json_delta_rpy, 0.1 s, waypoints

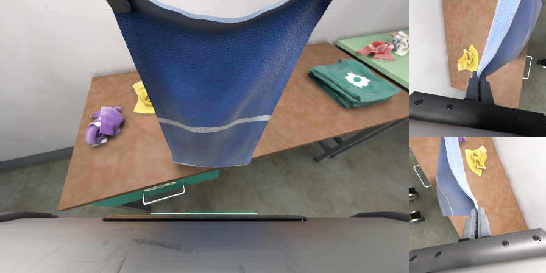R 336 -156 1311, 49 38 -78, 85 0 53, 3. L 337 104 1291, 52 0 -85, -85 0 -52, 3. Base. Head 0 58. Camera 108 0 1339, 53 0 -85, 0 -100 0

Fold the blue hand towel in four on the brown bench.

{"right": {"position": {"x": 130.0, "y": -0.1, "z": -110.0}, "rotation": {"roll": -2.6, "pitch": -2.6, "yaw": -2.0}, "grip": 0.01}, "left": {"position": {"x": 130.0, "y": -0.1, "z": -110.0}, "rotation": {"roll": 0.1, "pitch": -0.7, "yaw": 0.1}, "grip": 0.00}, "base": {"forward": -0.1, "left": 0.0, "turn_left": 0.0}, "head": {"pan": -0.1, "tilt": -0.1}}
